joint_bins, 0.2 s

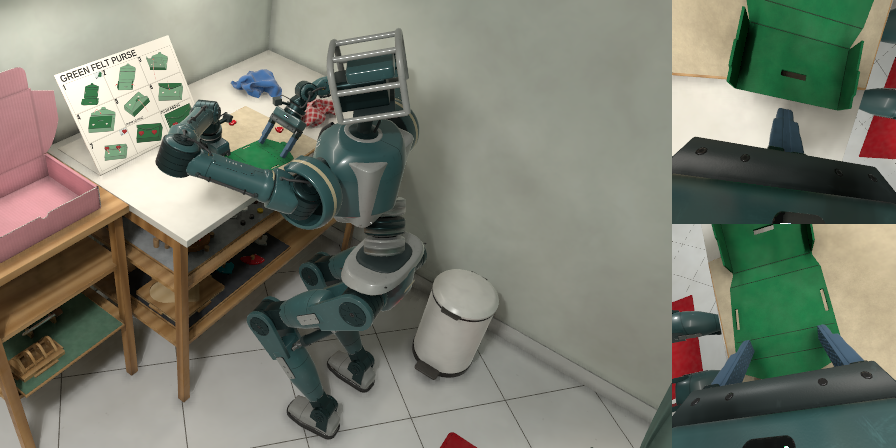R joints 105 62 -113 122 -68 44 -34, 396 -123 29, 9 62 -78, 99 -14 0, 90. L joints 112 38 -111 107 110 -71 144, 431 114 49, -2 -16 -99, -99 15 -1, 0. Torso joints 242. Base. Camera -572 1257 1154, 34 -69 -64, -82 -55 14

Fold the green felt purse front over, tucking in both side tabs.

128 128 128 128 128 128 128 209 128 128 128 128 128 128 128 0 128 128 128 128
